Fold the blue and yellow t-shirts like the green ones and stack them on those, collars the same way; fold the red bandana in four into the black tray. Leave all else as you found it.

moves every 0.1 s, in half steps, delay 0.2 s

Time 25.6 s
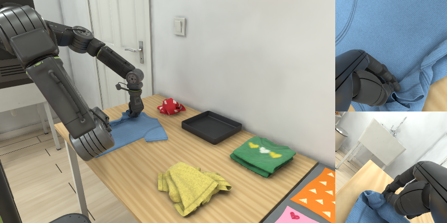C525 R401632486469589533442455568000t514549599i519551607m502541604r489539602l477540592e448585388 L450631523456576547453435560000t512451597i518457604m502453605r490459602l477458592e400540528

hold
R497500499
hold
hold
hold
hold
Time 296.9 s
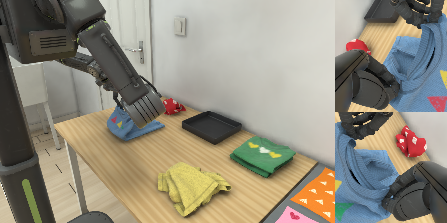C525 R463613484495599491545511589000t515539602i517550606m503547605r490543602l476544592e483565396 L443613509490599498403489480000t514458600i517453605m504453604r489458602l477456591e359551538

R554522540489500505500 L554520538499500511500
R552524538491500505500e517488547 L552522538500500513500
R551526537491500505500 L551524537498500513500
R549526535491500505500 L549526535497500511500
R545528532491500505500 L545528532497500511500
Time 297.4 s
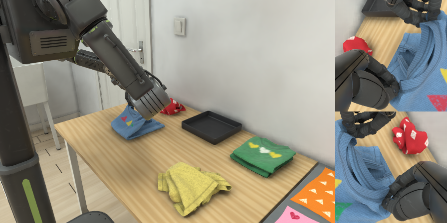C525 R474617492491598483544519588000t515539602i517550606m503547605r490542602l477544592e486563405 L454617517481598496404481481000t514458600i517453605m504453604r489458602l477456591e371552539

R541528531490500503500 L543530531499500509500
R539530530492500502500 L540530527500500508500
R537530526492500502500 L537532526500500506500
R537532526492500502500 L537532524500500506500
R532530523495500504500 L535530525500500506500
